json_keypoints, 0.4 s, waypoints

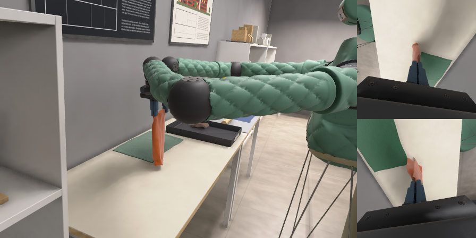R 809 87 293, 0 5 -100, -100 2 1, 3. L 808 196 298, 0 -17 -99, 100 1 -1, 2. Base. Camera 246 1229 618, 38 -88 -28, -91 -42 8
{"right": {"points": [809.1, 80.7, 412.4, 819.9, 86.9, 292.5, 797.3, 87.4, 292.6]}, "left": {"points": [807.9, 216.7, 416.2, 818.5, 196.2, 297.9, 796.7, 195.9, 298.0]}, "base": [0.0, 0.0, 0.000]}

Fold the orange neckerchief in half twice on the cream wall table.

{"right": {"points": [809.1, 80.7, 412.4, 821.0, 87.0, 292.5, 796.4, 87.4, 292.6]}, "left": {"points": [807.8, 216.6, 416.2, 817.5, 196.2, 297.9, 797.5, 195.9, 298.0]}, "base": [-0.2, 0.0, 0.000]}
